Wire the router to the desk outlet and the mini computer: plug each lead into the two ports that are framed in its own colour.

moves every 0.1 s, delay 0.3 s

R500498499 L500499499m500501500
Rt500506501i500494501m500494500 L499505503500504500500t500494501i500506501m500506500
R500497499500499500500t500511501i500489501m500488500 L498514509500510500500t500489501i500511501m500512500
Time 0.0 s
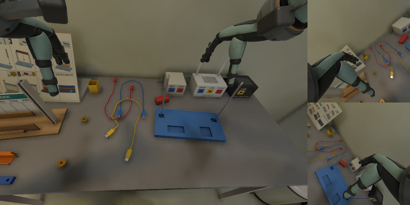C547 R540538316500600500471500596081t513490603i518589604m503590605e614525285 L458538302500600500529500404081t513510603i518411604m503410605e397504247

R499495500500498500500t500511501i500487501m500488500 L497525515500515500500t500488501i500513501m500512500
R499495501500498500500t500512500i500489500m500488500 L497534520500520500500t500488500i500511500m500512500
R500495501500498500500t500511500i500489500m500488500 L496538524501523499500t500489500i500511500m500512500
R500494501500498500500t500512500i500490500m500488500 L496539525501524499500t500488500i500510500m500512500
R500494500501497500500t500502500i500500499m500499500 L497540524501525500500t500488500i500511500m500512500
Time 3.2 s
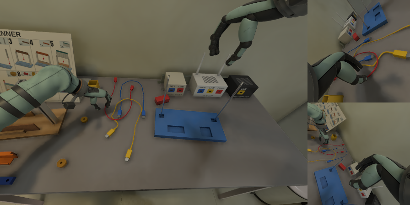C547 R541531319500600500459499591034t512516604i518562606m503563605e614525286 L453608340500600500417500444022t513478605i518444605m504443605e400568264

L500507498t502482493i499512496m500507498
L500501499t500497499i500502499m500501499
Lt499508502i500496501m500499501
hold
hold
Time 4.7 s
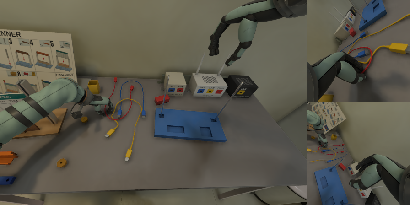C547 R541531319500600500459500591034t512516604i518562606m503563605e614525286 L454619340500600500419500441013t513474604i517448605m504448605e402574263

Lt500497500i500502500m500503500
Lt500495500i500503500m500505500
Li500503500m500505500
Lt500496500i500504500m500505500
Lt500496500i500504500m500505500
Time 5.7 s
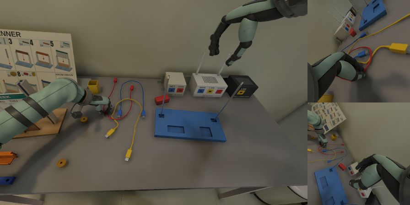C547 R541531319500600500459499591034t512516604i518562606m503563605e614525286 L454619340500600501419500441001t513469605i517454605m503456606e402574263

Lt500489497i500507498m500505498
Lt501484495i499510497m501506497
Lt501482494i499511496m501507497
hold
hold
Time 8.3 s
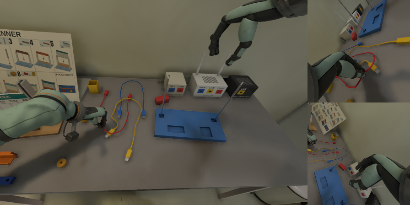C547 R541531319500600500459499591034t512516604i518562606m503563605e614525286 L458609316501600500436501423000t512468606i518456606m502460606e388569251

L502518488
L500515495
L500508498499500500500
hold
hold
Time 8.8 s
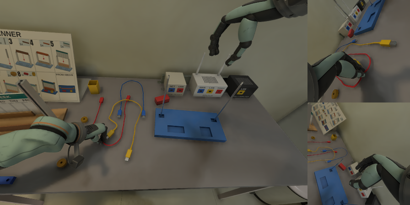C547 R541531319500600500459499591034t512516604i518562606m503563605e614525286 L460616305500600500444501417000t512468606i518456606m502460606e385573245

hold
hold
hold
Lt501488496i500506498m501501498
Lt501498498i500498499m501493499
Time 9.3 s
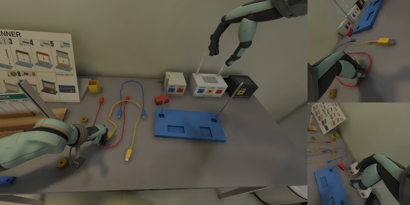C547 R541531319500600500459499591034t512516604i518562606m503563605e614525286 L461618305500600499444500417000t512468606i518456606m502460606e385574245

Lt500505499i500490501m500488499
Lt500507498i500491499m501488499
Lt500507499i500492499
Lt500504500i500497499m500497500
Lt500501500i500499500
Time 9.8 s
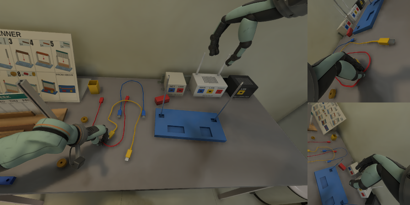C547 R541531319500600500459499591034t512516604i518562606m503563605e614525286 L461618305500600499444500417005t513469605i518451606m503452605e385574245

Li500501500
Lm500501500
hold
hold
R491503506500498501500 L500490500501499500500t500507500i500494500m500494500
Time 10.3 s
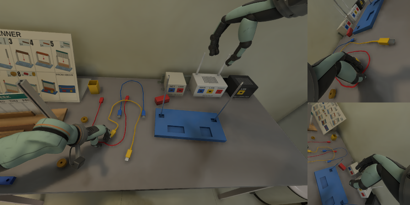C547 R541531319500600500459499591034t512516604i518562606m503563605e614525286 L461618305500600499444500417015t513474604i518447605m503447605e385574245

R482508515499497502500 L501480501501498500500t500510500i500490500m500490500
R474512523499495502500 L502474503500494500500
R469514527499494503500 L505469507500490500500
R466516529498494504500 L508467511500485501500
R466517530498493504500e468527530 L510467514501480501500
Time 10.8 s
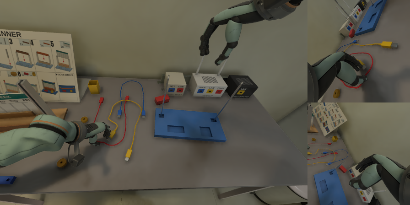C547 R535534324498600499456500590034t512516604i518562606m503563605e611527291 L461612306500600500447500415028t513481604i518441605m503441605e385572246

R466516530499493504500e464528528 L512470515501478501500
R466516530499494503500 L512474516501478502500
R465517530499493503500 L511475516501477502500
R465517530499493504500 L511476516500477502500
R465516530499494504500 L512476516500478501500
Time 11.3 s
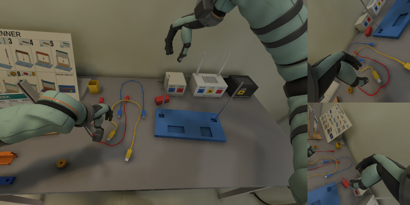C547 R516544341492600494445501583034t512516604i518562606m503563605e595539306 L466596313498600501479500402034t513484604i518437605m503438605e392561258

R465516530499494504500 L511476515501478501500
R466516529499494503500 L510478513501480502500
R468515527499494503500 L509481511500483501500
R472512523499495503500 L507484510500485501500
R477510519500496502500 L506486508500487501500
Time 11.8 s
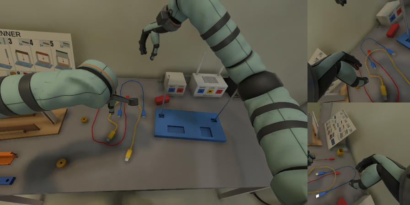C547 R497554358487598488435501576034t512516604i518562606m503563605e574549314 L472583322495600499521500402034t513484604i518437605m503438605e407545272

R482507515500497502500 L505488506500490500500
R487504510500497502500 L504491504500493500500
R493502505 L502494501501496500500
hold
L500498499
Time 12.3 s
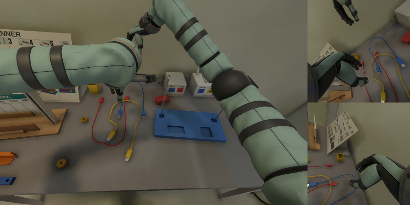C547 R483560369485597483428501570034t512516604i518562606m503563605e556551316 L475576328494600497545500411034t513484604i518437605m503438605e420534276

hold
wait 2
L499499498
hold
L499499499
R500498498
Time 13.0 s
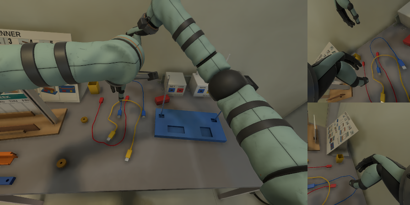C547 R482561370484597484428500569034t512516604i518562606m503563605e554551316 L476576328494600498547501412034t513484604i518437605m503438605e421532277

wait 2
B498498503
B490490511
B481480521
L505496495500500501500 B472471532
B465464539
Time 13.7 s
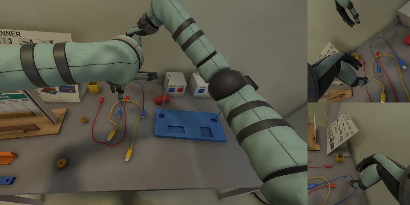C547 R483561370484597484428500569034t512516604i518562606m503563605e554551316 L476576328494600498547501412034t513484604i518437605m503438605e421532276

B462459544
B461457546
B462459544
B465463540
B472470533
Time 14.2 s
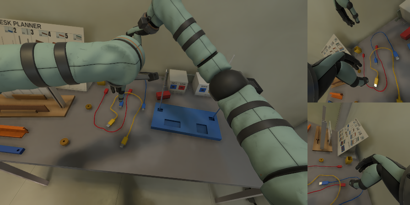C547 R483560370484598484428500569034t512516604i518562606m503563605e554551317 L476576328493600497547501412034t513484604i518437605m503438605e422532277

L498499500 B480479523
B490490511
hold
hold
hold
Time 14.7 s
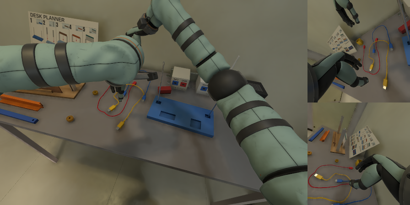C547 R482561371484597484428499569034t512516604i518562606m503563605e552551317 L475576329493600497547501412034t513484604i518437605m503438605e420533278

hold
hold
hold
hold
hold
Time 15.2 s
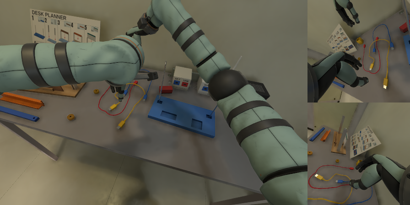C547 R483561370485597484428500569034t512516604i518562606m503563605e554551316 L476576328494600497547500412034t513484604i518437605m503438605e422532276

hold
R500499498 L500499498500499500500
R500503497 L500505498500493500500
R499509497 L499513498500487500500
R499514497 L498521498500481500500
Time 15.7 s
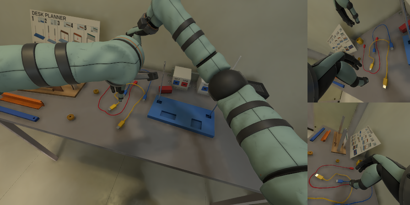C547 R482561370484597484428500569034t512516604i518562606m503563605e554551316 L476576328493600497547500412034t513484604i518437605m503438605e422532277

R499516497 L498526498500476500500
R499515497 L498529497500475500500
R498514497 L498531497500477500500
R498512496 L499530498501482500500e516517506
R499510496 L499526498501487500500e511520505
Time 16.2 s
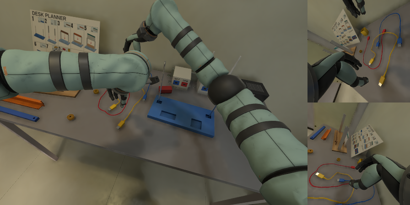C547 R482567369484597484428500569034t512516604i518562606m503563605e555556316 L475586328495600495570500429034t513484604i518437605m503438605e428531279

R499508498 L499521498500493500500
R498506498 L499515498
L499508498
hold
R500498498
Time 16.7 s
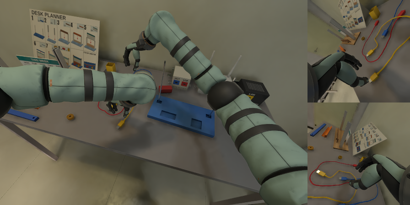C547 R481574369484597484428500569034t512516604i518562606m503563605e556560315 L475601327496600494589500454034t513484604i518437605m503438605e436537281

hold
L500500499
L500509499500499499500
L500518499
L500522499
L500522499
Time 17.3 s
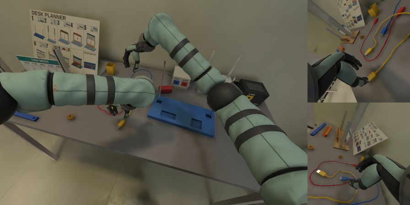C547 R481575368484597484428500569034t512516604i518562606m503563605e556561315 L475604327496600494588500453034t513484604i518437605m503438605e436539281

L500517499
L499512498
L499505498
hold
hold
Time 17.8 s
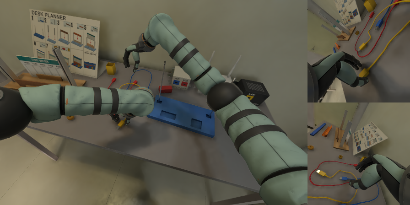C547 R481575368484597484428500569034t512516604i518562606m503563605e556561315 L475616327497600493589500454034t513484604i518437605m503438605e437547282

hold
L500499499500501500500t500497500i500502500m500502500
Lt500495500i500504500m500505500
L499499499i500504500
Lt500496500i500504500m500505500
Lt500497500i500504500m500505500
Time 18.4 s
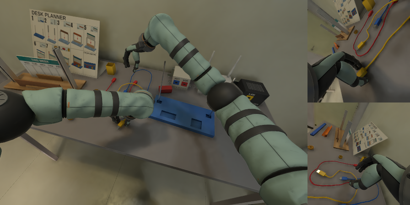C547 R481575368484597484428500569034t512516604i518562606m503563605e556561315 L475618327497600494588500453031t513483604i518438605m503439605e437548282

L500498499t500497500i500504500m500505500
Lt500497500i500504500m500505500
Lt500497500i500504500m500505500
Lt500497500i500504500m500505500
Lt500501500i500505500m501500500
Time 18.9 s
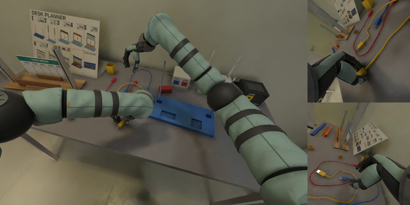C547 R481575368484597484428500569034t512516604i518562606m503563605e556561315 L475618328497600494588500453019t513477604i518445605m503446605e437549282

Li500505500m500499500
Lt500497499i500501499m500502499
Lt501489497i499503498m500505498
Lt501483495i499507497m500506498
Lt501483495i499509497m500506498
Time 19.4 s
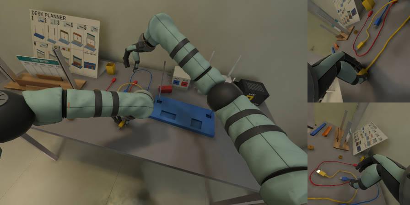C547 R481575368484597484428500569034t512516604i518562606m503563605e556561315 L475618328497600494588500453016t513478604i518450606m504449605e437549282

hold
R498498497500499500500 L499497499501501500500
R491495490 L495489498501506500500
R481493482500498500500 L490482497500513500500
R472494475500497500500 L485484497500519500500
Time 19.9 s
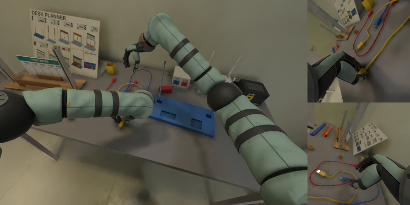C547 R481575368484597484428500569034t512516604i518562606m503563605e556561315 L475618328497600494588500453012t513474604i517449605m503450605e437549282

R467499470500496500500 L482490497500524500500e462508490
R470515473500495500500 L481494497500526500500
R476532478500495500500 L480496497500526500500
R483540484500496500500 L481497497500526500500
R488541488500497500500 L482497498500526500500
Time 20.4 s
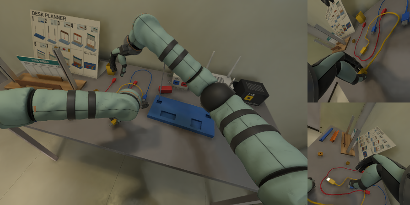C547 R468576357485597483424500565034t512516604i518562606m503563605e551561315 L468612327495600496568500426012t513474604i517449605m503450605e424548279

R493536491500498500500 L483497498500524500500
R496530494500499500500 L484497497500521500500
R498523497500499500500 L488497497500517500500
R500517498 L492497498500512500500
R501509499 L496498499500506500500
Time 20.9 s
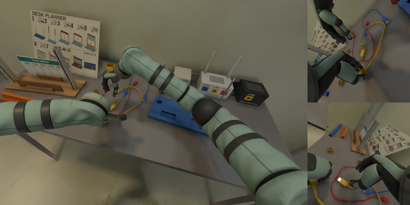C547 R461597350487597482420500560034t512516604i518562606m503563605e548573311 L458611326494600499526500403012t513474604i517449605m503450605e404552269

Lt500486496m501507497
hold
hold
hold
hold
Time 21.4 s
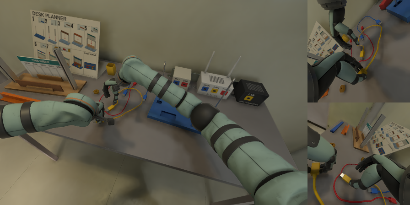C547 R460604350487597482420500559034t512516604i518562606m503563605e548578309 L454611326494600500511500401012t513474604i517449605m503450605e397553264

R501498499
L501498499
hold
R501498499
hold
R500500499
R498509497500502501500
R495518495500504501500
R494522495500504500500
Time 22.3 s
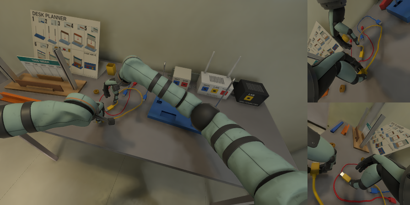C547 R460604350487597482420500559034t512516604i518562606m503563605e548578309 L455611326494600500511500401012t513474604i517450605m504450605e397553264

R496522497500503500500
R498518498501502500500
R499512498
R501506498
Lt499485495
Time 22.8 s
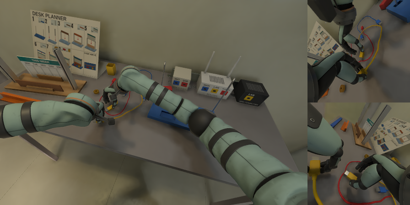C547 R458614349486597482423500564034t512516604i518562606m503563605e547583307 L455611326494600500511500401012t513474604i517450605m504450605e397553264

hold
hold
hold
R500498500t500505501i500494500m500496501
R500498500499501500500
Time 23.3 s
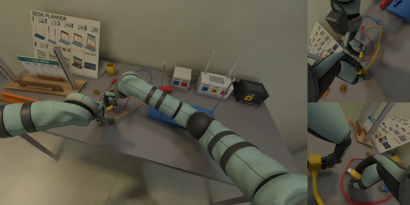C547 R458618349485597483423500564034t512516604i518562606m503563605e546585306 L455611326494600500511500401012t513474604i517450605m504450605e397553264

Rt500505500i500494500m500495500
Rt500506500i500494500m500494500
Rt500505500i500494500m500494500
Rt500505500i500494500m500495500
Rt500505500i500493500m500494500
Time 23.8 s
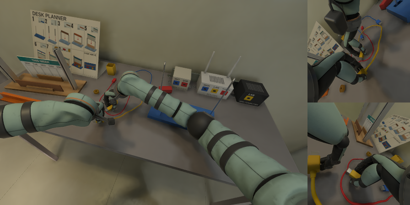C547 R457618349485597482424500565025t512521605i518557606m503559606e546584306 L455611326494600500511500401012t512474604i517450605m504450605e397553264

Rt500501500i500498500m500494500
Rt500503499i500496499m500499499
Rt501510497i499493497m500499498
Rt502516495i499490496m500497498
Rt502519493i499488495m500495498
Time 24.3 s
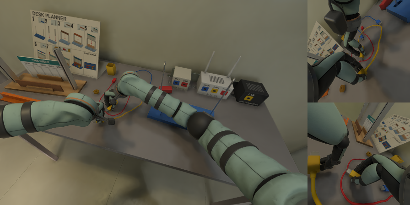C547 R457618349485597482424500565014t512524605i518551607m503552606e546585306 L455611326494600500511500401012t512474604i517450605m504450605e397553264

Rt502518494
Ri499487495
R501495499 L501497499
R501485499 L500487499
R500472499 L500475499500501500500
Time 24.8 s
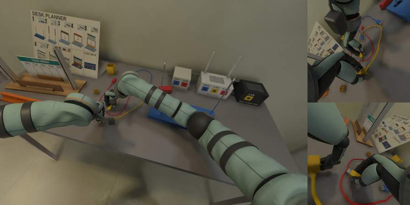C547 R457618349485597482424500565012t512526604i517550606m503552605e546585306 L455611326494600500511500401012t512474604i517450605m504450605e397553264

R500460499 L499465498500503500500
R501451498 L496458497500504500500
R503447499500501500500 L494453498500505500500
R505447500500503500500 L492453498500506500500
R508447500500507500500 L491453497500507501500
